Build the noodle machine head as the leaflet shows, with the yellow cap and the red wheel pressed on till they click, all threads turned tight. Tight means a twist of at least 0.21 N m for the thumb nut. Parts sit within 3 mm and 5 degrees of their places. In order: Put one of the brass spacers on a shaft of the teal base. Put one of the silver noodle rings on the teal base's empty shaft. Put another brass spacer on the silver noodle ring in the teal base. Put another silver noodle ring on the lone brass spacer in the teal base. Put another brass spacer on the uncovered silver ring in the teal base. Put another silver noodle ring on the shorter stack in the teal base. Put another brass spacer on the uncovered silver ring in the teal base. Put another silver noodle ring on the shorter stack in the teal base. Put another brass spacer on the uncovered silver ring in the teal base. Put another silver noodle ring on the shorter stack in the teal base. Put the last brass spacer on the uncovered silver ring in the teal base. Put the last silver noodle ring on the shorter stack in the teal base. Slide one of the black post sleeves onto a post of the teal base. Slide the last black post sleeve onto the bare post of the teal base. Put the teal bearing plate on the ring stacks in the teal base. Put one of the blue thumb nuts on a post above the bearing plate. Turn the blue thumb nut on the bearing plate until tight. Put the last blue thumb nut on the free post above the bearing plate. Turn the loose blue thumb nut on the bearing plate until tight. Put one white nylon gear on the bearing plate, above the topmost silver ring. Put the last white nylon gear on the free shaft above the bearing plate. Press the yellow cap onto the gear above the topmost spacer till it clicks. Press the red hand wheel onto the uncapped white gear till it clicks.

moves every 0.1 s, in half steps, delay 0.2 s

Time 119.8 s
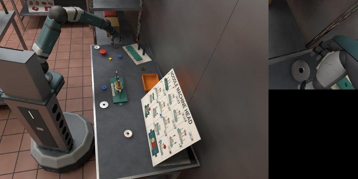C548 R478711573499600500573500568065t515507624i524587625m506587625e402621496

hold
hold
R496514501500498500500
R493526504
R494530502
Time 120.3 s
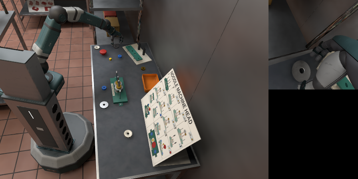C548 R478711573500600500573500568065t515507624i524587625m506587625e402621496

R499528498
R502516499
R500506500
Rt500507500i500494500m500494500
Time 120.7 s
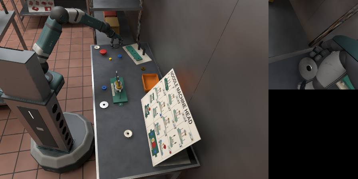C548 R477718574500600500573500569065t515507624i524587625m506587625e403622498

R500502500t500513500i500488500m500488500
Ri500488500
Rt500501500i499500500m501500500
Rt500505500i499499500m500500499
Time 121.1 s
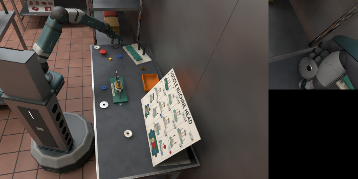C548 R477717573500600500573500569050t515514625i524578625m506579625e403622498

Rt501511498i499496499m500497499
Rt501515498i500493499m500494499
hold
R498502501t501515498i499490499m500493499
hold
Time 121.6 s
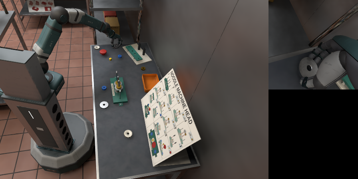C548 R477718573500600500573500569045t515517624i524578625m506577625e403622498

Rt502516498i499490499m500493499
R500498500
R500474500
R502448496
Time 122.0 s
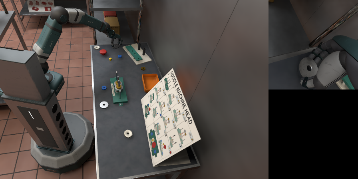C548 R477718574500600500573500569044t514517624i524577625m506576625e403622498

R503434479500502500500
R504436459500506500500
R506452431500510500500
R508468408500514500500
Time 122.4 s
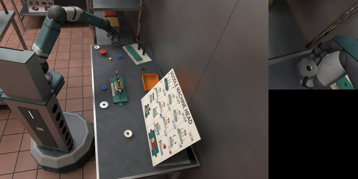C548 R477709572500600500573500568044t515517625i524577625m507576625e400619494

R510478396500516500500
R511480393498518501500
R511480390498518501500
R511482390500520500500
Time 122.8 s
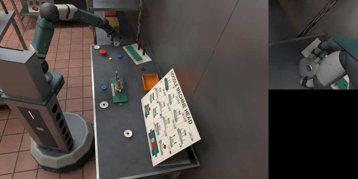C548 R479701554500600500580499561044t515517625i524577625m507576625e394612484

R512482389500520500500
R514480388498520501500
R514480388498522501500
R513482386498522501500
